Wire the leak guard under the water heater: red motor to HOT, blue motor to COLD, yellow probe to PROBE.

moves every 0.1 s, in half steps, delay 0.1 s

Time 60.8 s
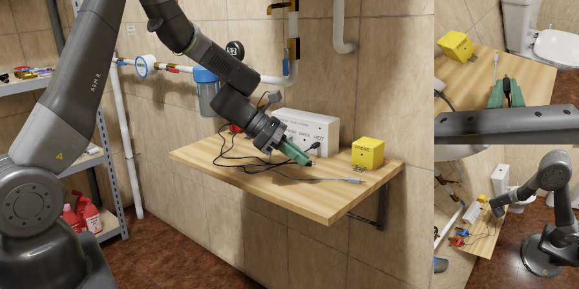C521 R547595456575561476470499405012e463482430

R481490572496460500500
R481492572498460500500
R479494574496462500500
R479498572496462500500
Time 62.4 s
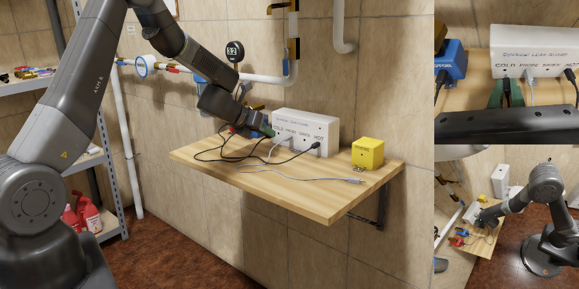C521 R534599515567560545565483426012e460488443

R500496498
hold
hold
hold
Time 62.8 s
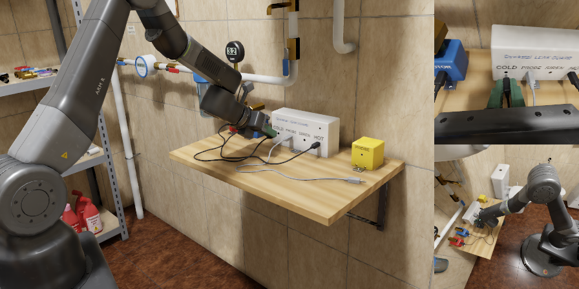C521 R535599516566559546566483426012e460489443

hold
R500500498
R500500500
R502500502
R504498504
R508498504
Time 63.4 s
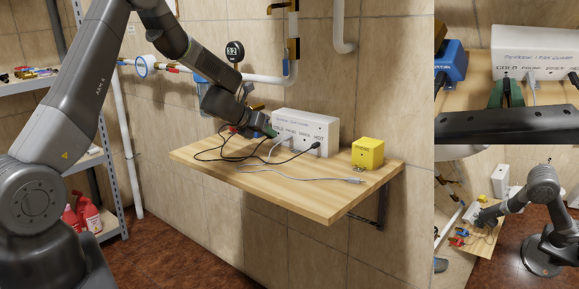C521 R536599516566559546566483426012e460489444

R508498504
R506498506
R508498506
R510498508
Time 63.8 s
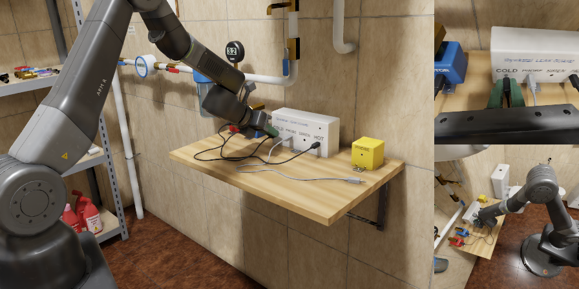C521 R537599517566559545565483426012e462490444

R512498508
R512498510
R514498512
R514498512
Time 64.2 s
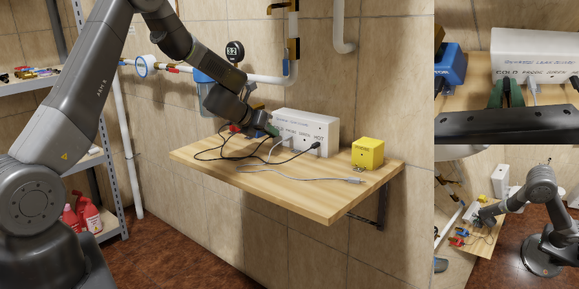C521 R537599518566560545565483426012e462490444

hold
R510498508
hold
hold
R506498504
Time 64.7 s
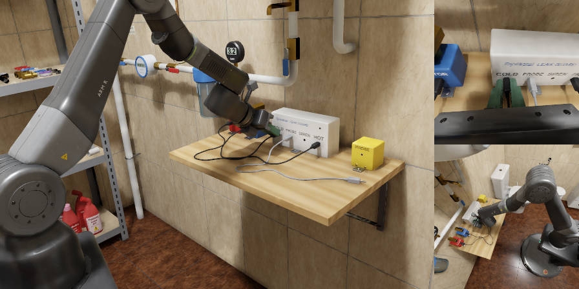C521 R538599518566560545565483426012e463491444

R502498502
R500498500
R498498498
hold
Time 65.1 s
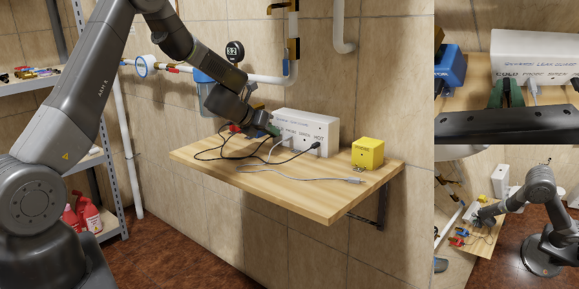C521 R538599518566559546566483426012e463490444

hold
R498498498500500500524
hold
hold
hold
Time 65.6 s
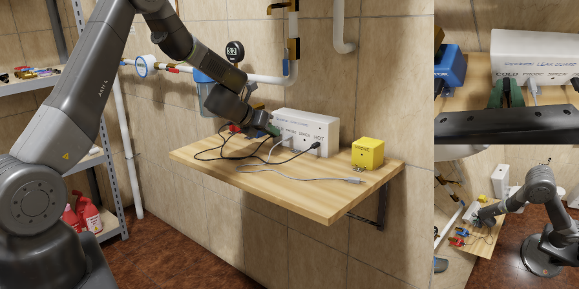C521 R538599518566559546565483426019e462490444

hold
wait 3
R500498496
hold
hold
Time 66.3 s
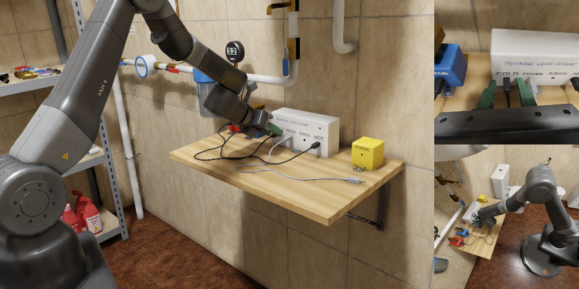C521 R538599518566559546566483426036e462490444

hold
R488484482500504500500
R479470462500512502500
R483466442502522502500
R499474430504532504500
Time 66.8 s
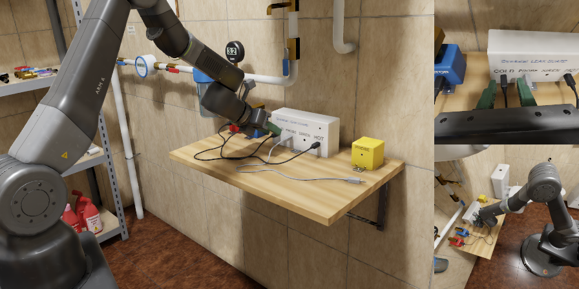C521 R536596514568560543563484424036e460487442

R515484426504538504500
R525492426502540504500
R529498429502538502500
R529498431504538502500
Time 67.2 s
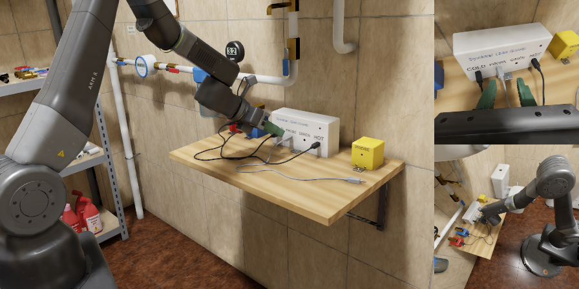C521 R538592499575561526542487410036e457483437

R529498433504538500500
R531498433504538500500
R533502435504538500500
R537502437504538498500
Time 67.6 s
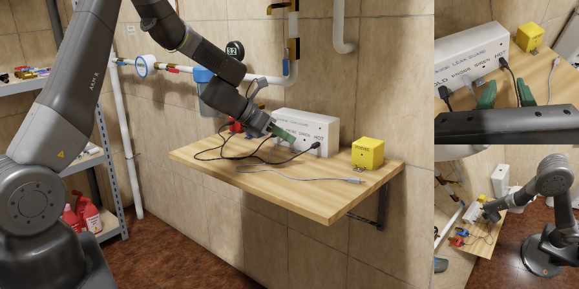C521 R545592485579561506515490402036e460483435

R537502441504538496500
R537504443504538496500
R537506443504538494500
R537506445504538494500
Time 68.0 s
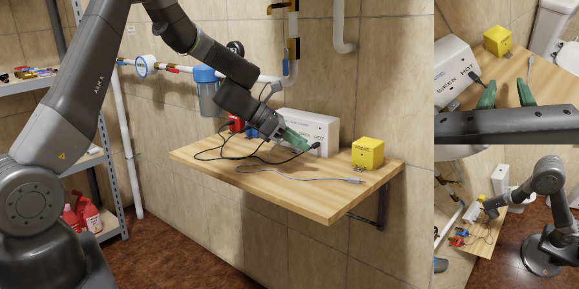C521 R553593472579560486487494401036e465486435

R535504449504534494500
R531502453504530494500
R523502462504524494500
R517502472504518496500
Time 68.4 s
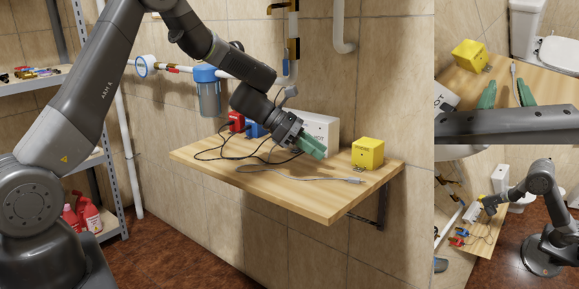C521 R561595461575557468463498407036e471491436

R508500484502510498500
R502498494500504498500
hold
hold
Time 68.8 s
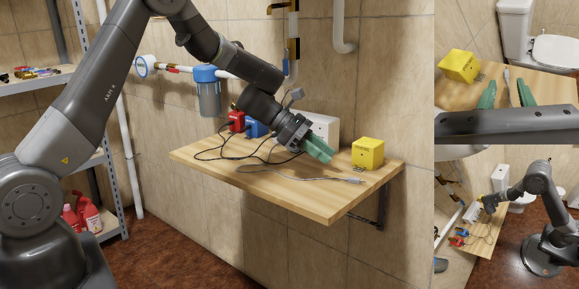C521 R563595457574556463454500411036e473492436

hold
hold
R514508492
R528518485500498500500
R538526479500496500500
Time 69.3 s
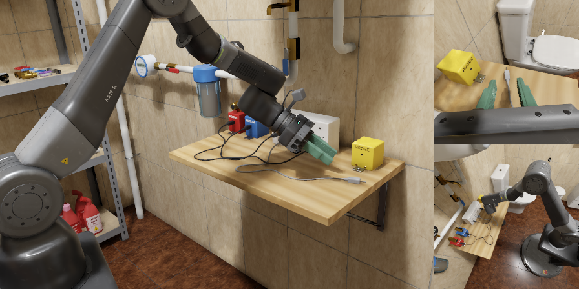C521 R565597457574556463455500411036e474493436

R540530479
R540534479500498498500
R536536481
R522530486500498500500
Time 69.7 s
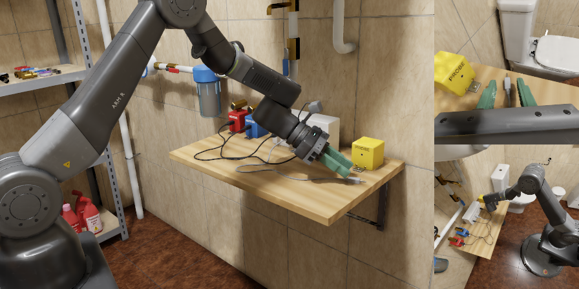C521 R574604452575556464456500410036e480498435

R508520492
R502506498
hold
hold
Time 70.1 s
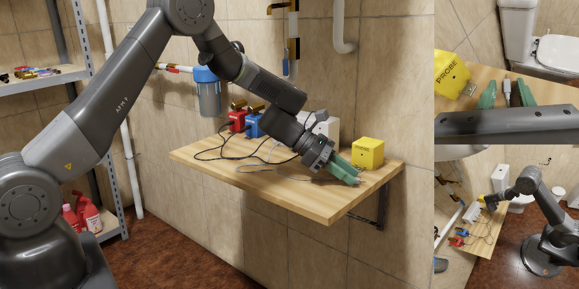C521 R576607451575556464457500410036e484502435

hold
hold
hold
R498498500
hold
hold
hold
R498498500500500500464
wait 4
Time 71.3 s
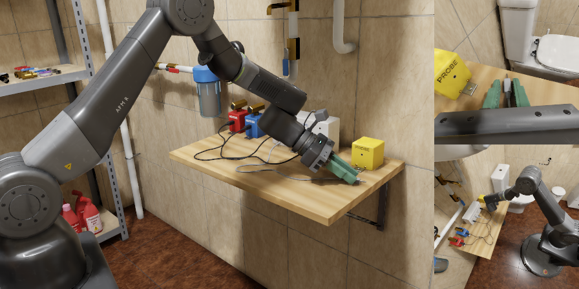C521 R576607451575556464457500410013e484502435

hold
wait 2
R500488500502494500500
R500478502502486500500
R500476504500476500500
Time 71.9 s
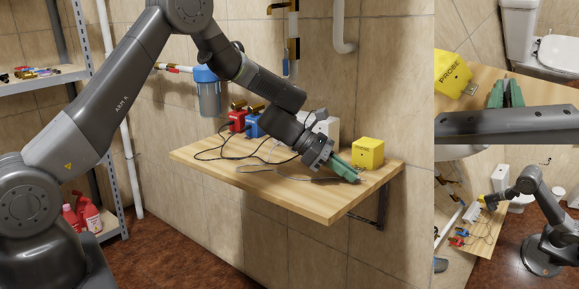C521 R576606452576556467460501408012e483501434

R502482506500468500500
R502486508500464502500
R500488508500464502500
R500488508502464502500
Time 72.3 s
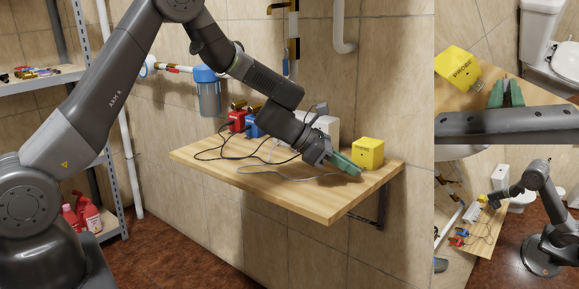C521 R577602453581557485482500402012e481495430

R500488508502462502500
R500486510502462502500
R498486512500464500500
R498490512500464500500
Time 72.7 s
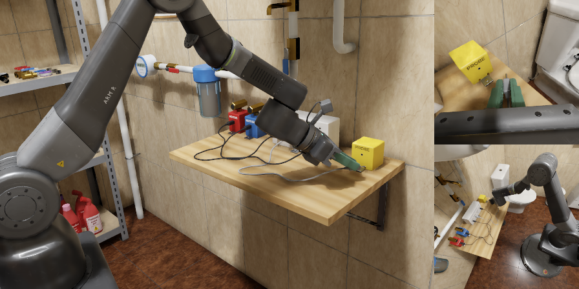C521 R577600455581558508509501400012e479491423

R500494516502462500500
R502496516502462500500
R504498516500464498500
R504498514500464498500
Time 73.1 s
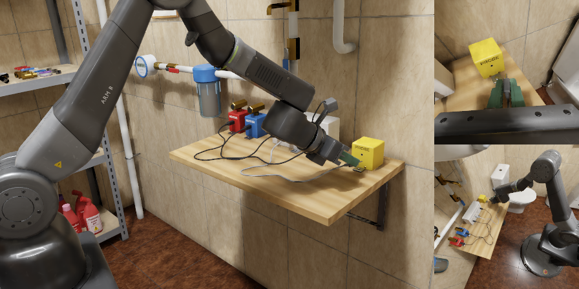C521 R577599459576558530536501407012e480489419

R504498514502464500500
R504496512502466500500
R502498512500468498500
R506498512500476496500
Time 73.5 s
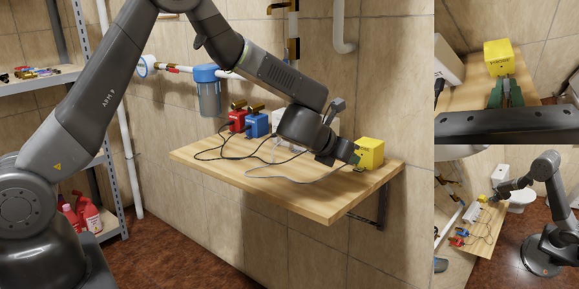C521 R578599462566557549558501419012e483491415

R508498512500484498500
R504498508500492498500
hold
R498498500
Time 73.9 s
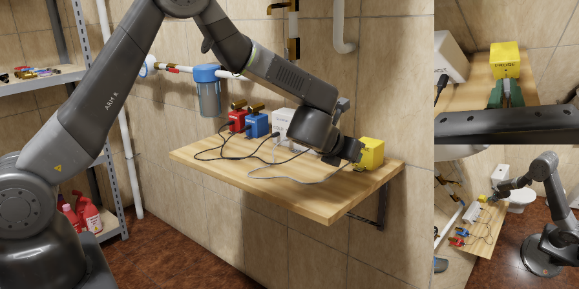C521 R580599464562556555567500426012e485493414

hold
hold
R502498502
R504496504
R506496506
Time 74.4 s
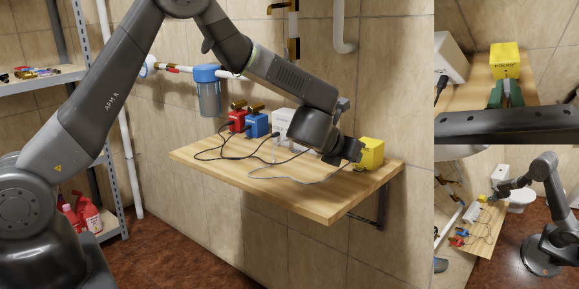C521 R580599464562556555567500425012e485493414

R506498506
R506498508
R506498508
R506498506
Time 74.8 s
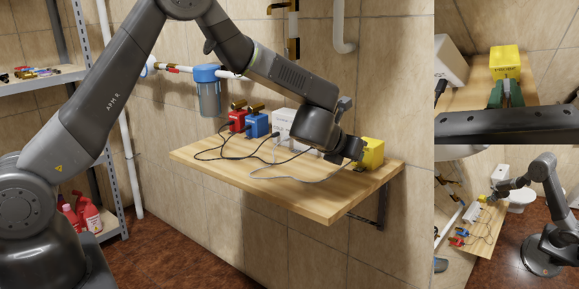C521 R582599466562556555567500425012e486494415

R508498506
R508498508
R510498510
R510498508
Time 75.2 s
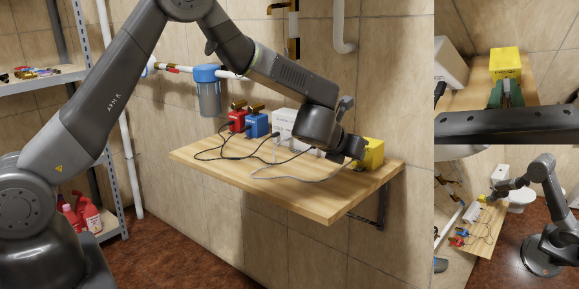C521 R583599467562556555567500425012e486495416

R512498510
R514498512
R514498512
R510498508
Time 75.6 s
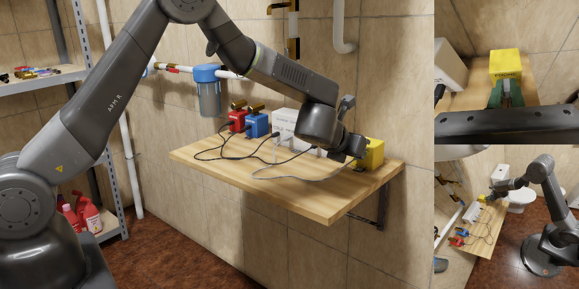C521 R584599468561557555567500426012e487495417

hold
hold
R506498506
R502498502
R500498500
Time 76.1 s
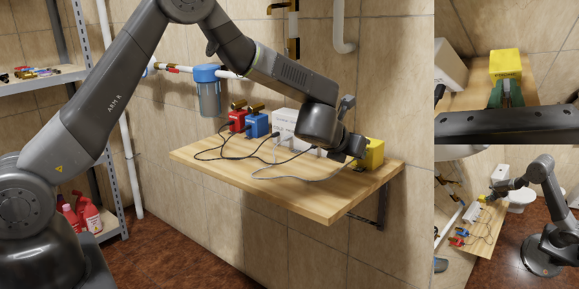C521 R584599468561557555567500426012e487496417

R498498500
hold
R498498500
hold
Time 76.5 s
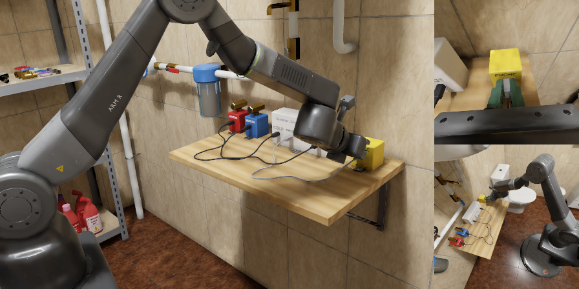C521 R584599468562556555567500425012e487495417

hold
R498498500502500500524
hold
R498498500500500500500
hold
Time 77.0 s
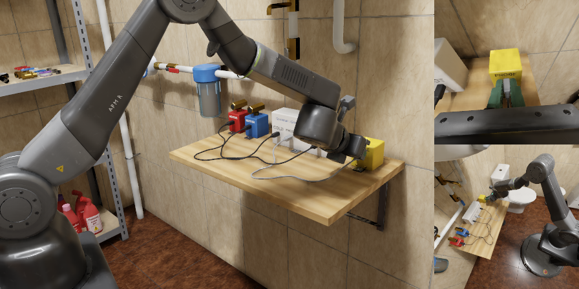C521 R584599468562556556567500425012e487495417

hold
hold
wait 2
R482480488
R462460477500498500500
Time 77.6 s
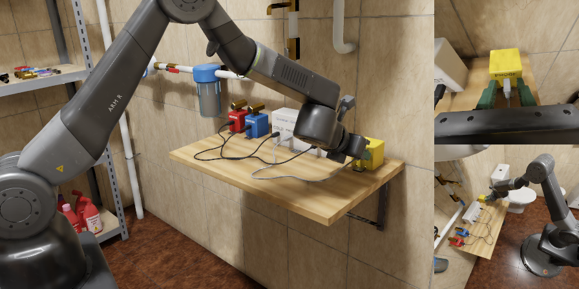C521 R584599468562556555567500425036e487495417

R436448477500494500500
R416450484498490502500
R402452492498486504500
R398456498498484504500
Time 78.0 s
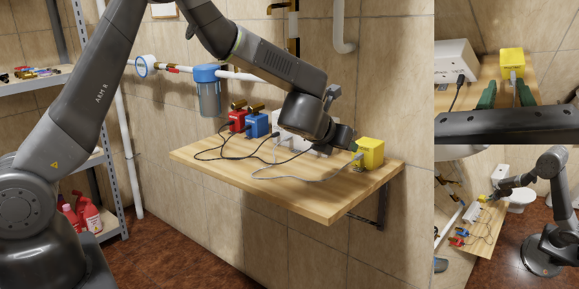C521 R572590463559556557569500428036e477485412

R396460502498484504500
R396460504498482502500
R394460504500482500500
R396460502500482500500
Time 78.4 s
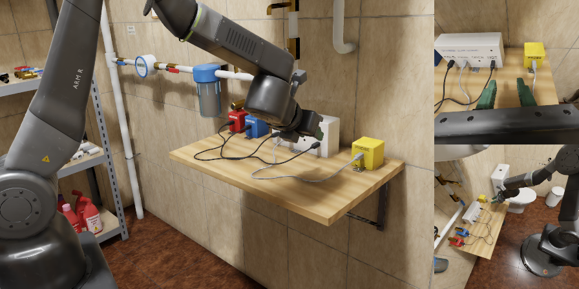C521 R550581463551558563577501437036e461474408

R402462502500482500500
R414466502500484500500
R430474503500488500500
R446480503500490498500
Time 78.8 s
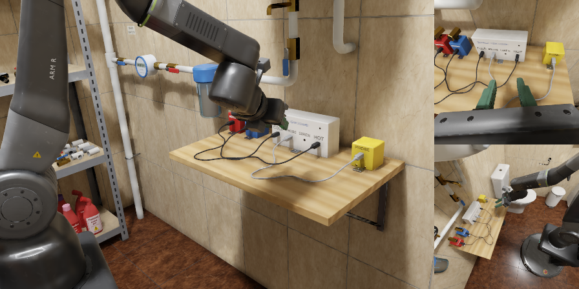C521 R530573464544558569584500446036e446467403

R470488501
hold
hold
hold
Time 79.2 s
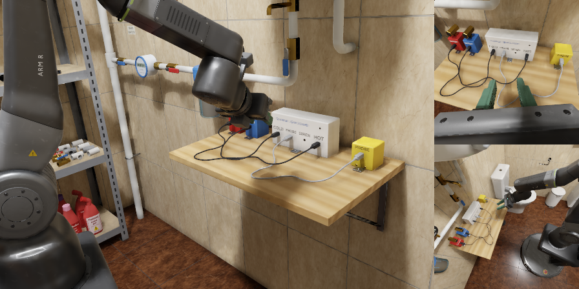C521 R523570464541558571586499450036e440465401

hold
hold
hold
hold
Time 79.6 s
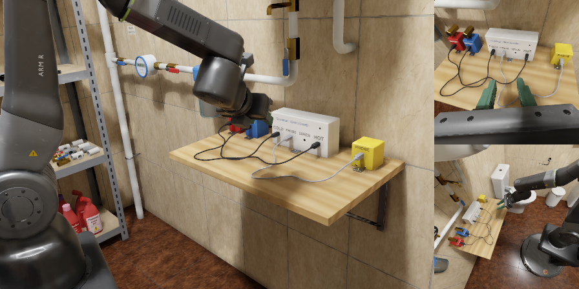C521 R523570464541558571587499450036e440465401

hold
hold
hold
hold
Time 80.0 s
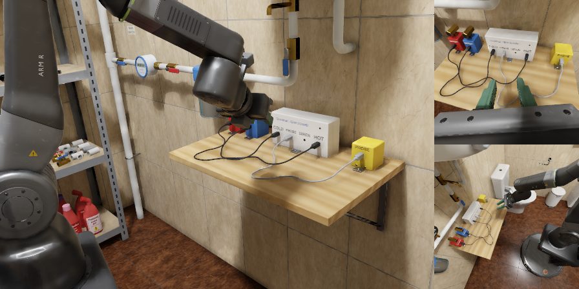C521 R523570464541558571587500450036e440465401

done
